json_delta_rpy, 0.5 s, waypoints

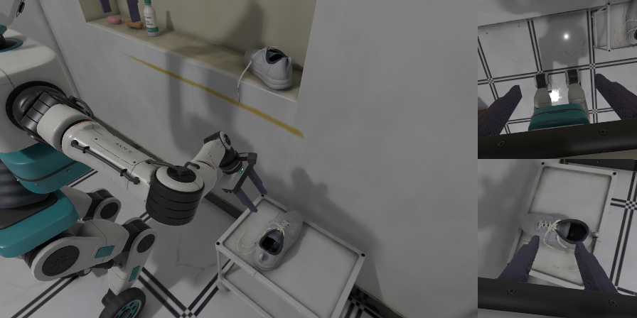R 401 -530 675, 26 -43 -87, -96 -15 -22, 62. L 371 -35 1159, 0 0 -100, 0 -100 0, 128. Camera -82 -806 1369, 59 44 -68, 61 -79 2

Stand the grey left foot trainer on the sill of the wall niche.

{"right": {"position": {"x": -72.2, "y": -44.5, "z": -125.0}, "rotation": {"roll": -0.4, "pitch": -1.2, "yaw": -10.3}}}
